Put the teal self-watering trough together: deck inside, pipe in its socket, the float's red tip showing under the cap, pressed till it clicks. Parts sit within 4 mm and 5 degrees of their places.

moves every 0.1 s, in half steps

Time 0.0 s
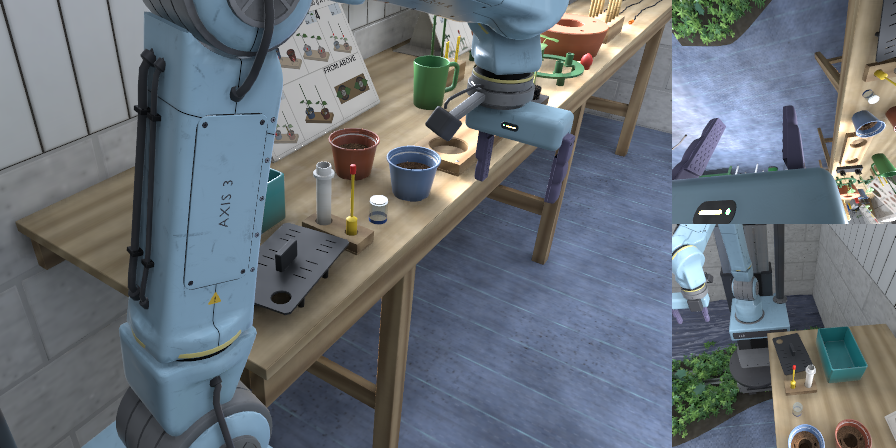C533 R546589406501600500419501559072e483521356

hold
B500504500
B500514500
B500529500
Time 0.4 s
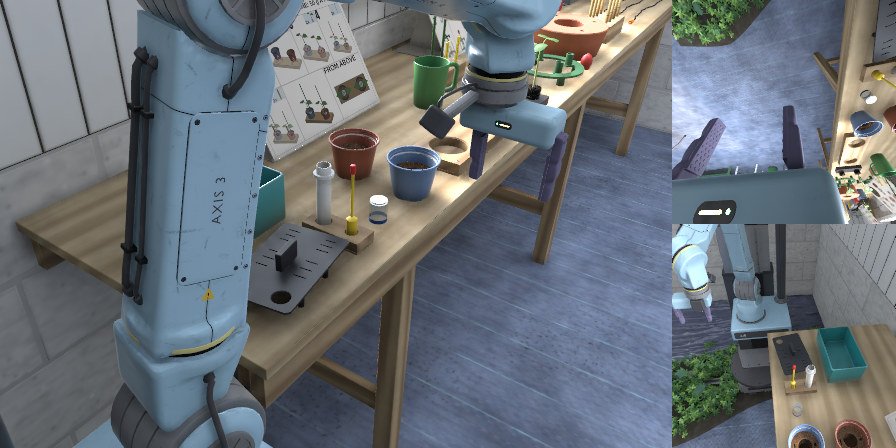C533 R543589408501600500419500559072e481521357

B500542500
B500551500
B500557500
B500558500
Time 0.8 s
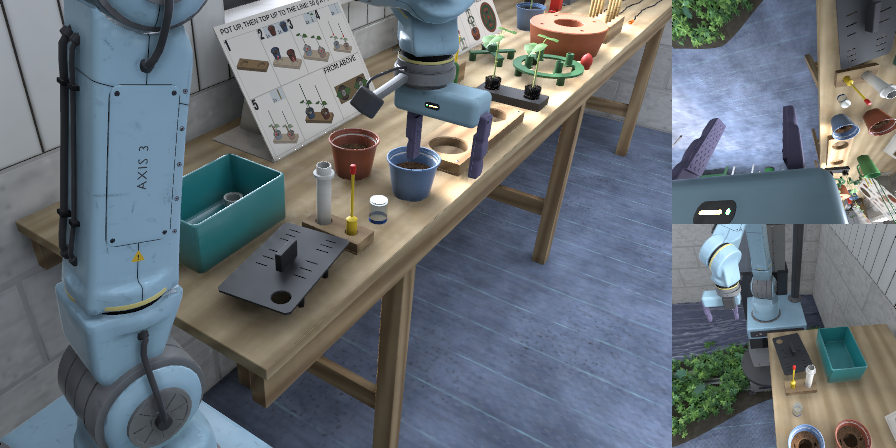C533 R525589422501600500419501559072e464521370

B500555500
B500549500
B500540500
B500528500
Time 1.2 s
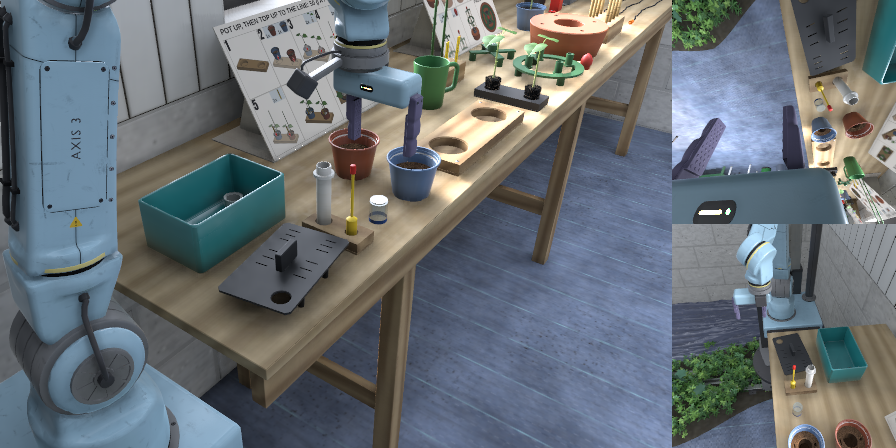C533 R508589433501600500419501559072e446521382

B500513500
hold
hold
hold
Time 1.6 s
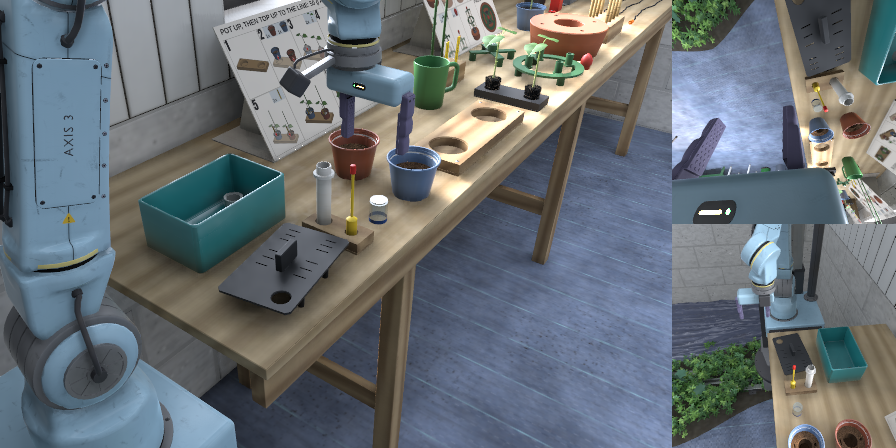C533 R507589434501600500419501559072e444521384

hold
hold
R491506502500498500460
R481516506500496500460
R466528513500494500460
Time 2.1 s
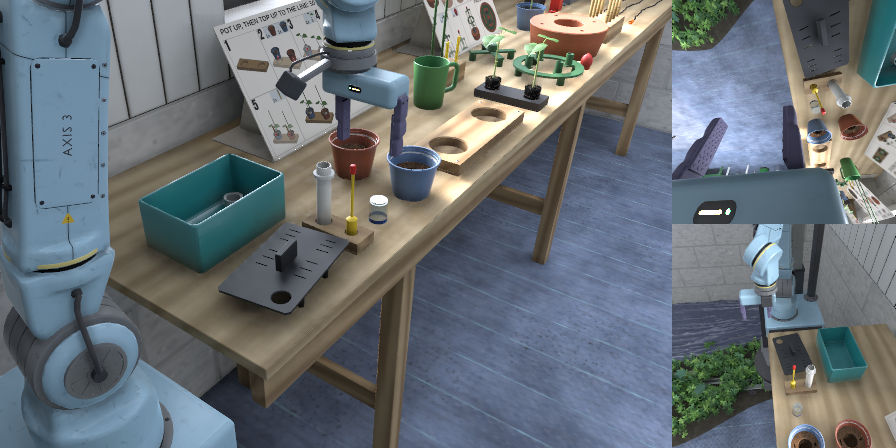C533 R505590435501600500418501558065e443521384

R451542521500490500464
R438554524500488500500
R434564526499488501500
R437570523499488501500
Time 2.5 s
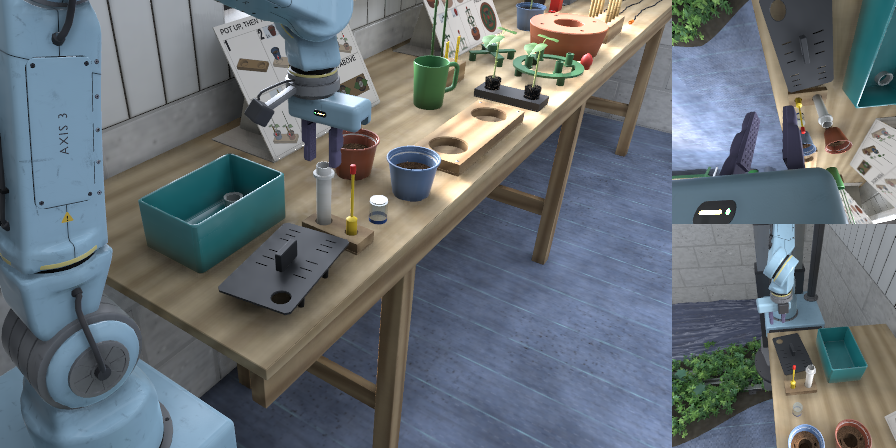C533 R493602440500600500414500551029e440521384

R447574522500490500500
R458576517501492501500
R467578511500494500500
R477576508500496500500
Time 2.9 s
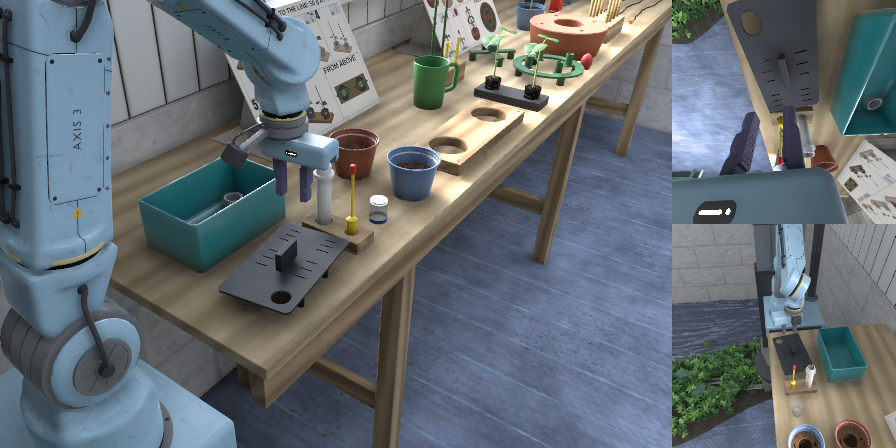C533 R483618444500600500411500545029e443522389

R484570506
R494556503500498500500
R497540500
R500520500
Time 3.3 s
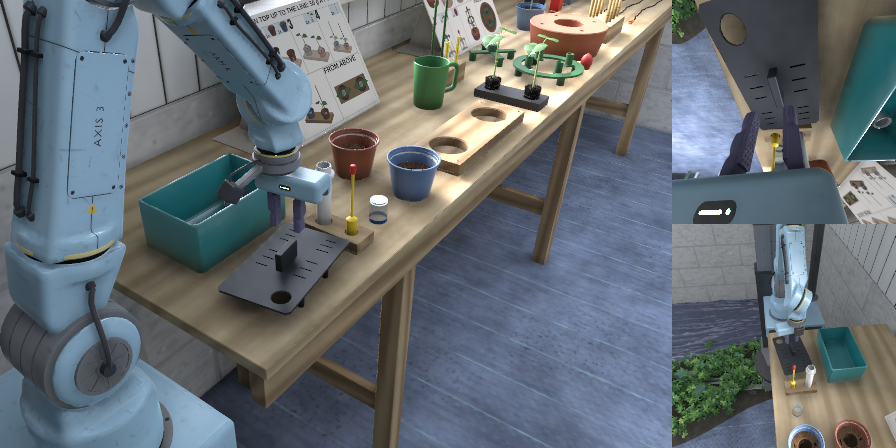C533 R481631444500600500410500544029e447524395

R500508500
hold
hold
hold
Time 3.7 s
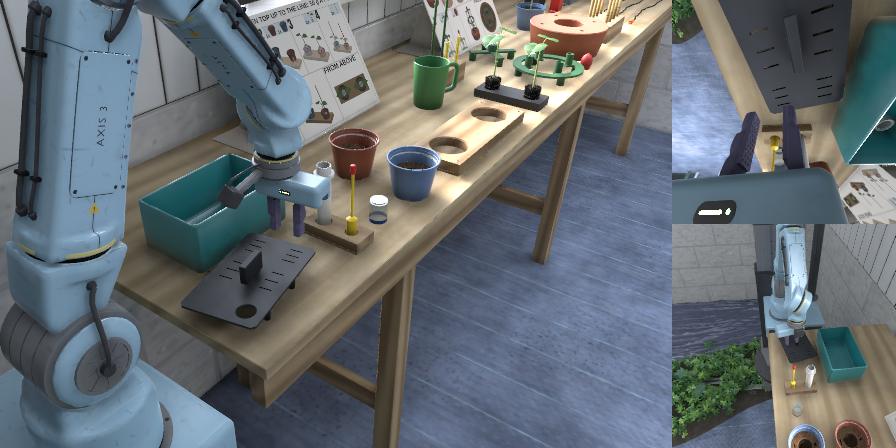C533 R481632444500600500410500544029e448524396

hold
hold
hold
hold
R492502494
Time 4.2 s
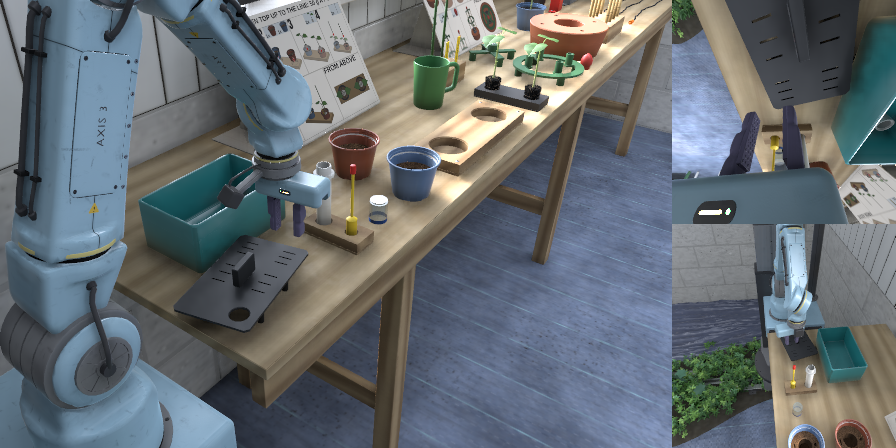C533 R481632444500600500410500544029e448524396

R479502486501498499500
R460502474501494499500
R445506467500492500500
R442518464500494500500
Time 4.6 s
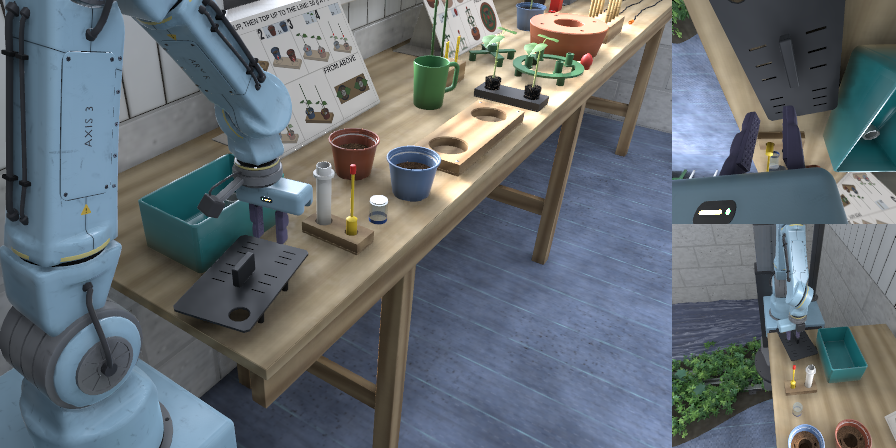C533 R473633439500600500409500540029e443522391

R448530467501494499500
R470544479
R492554494
R503548500499500501500
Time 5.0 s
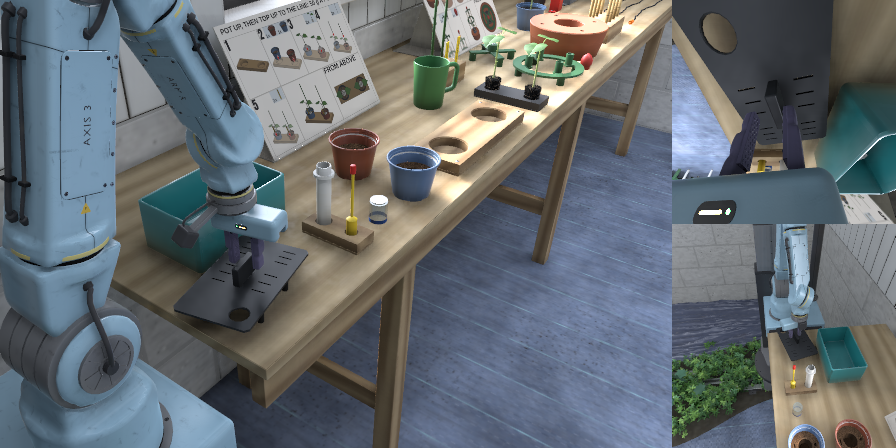C533 R466642435501600501407501538029e444523394

R503530497
R501514499
hold
R500500500
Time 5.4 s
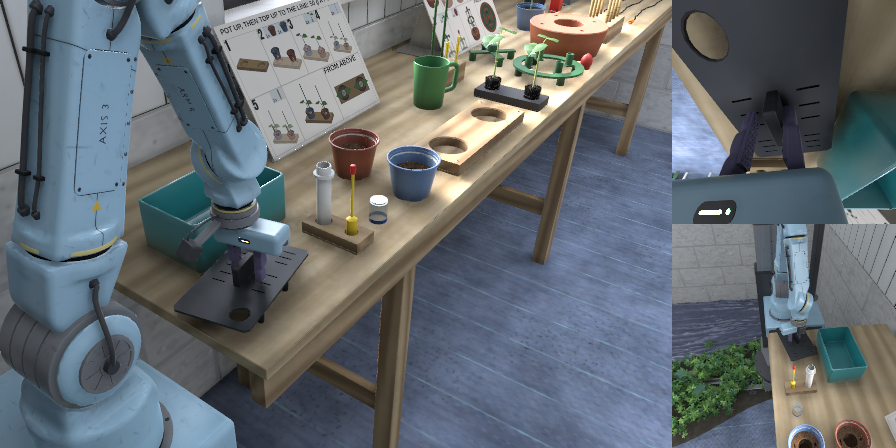C533 R466646435501600501407500538029e446524398

hold
R500500500500500500478
hold
hold
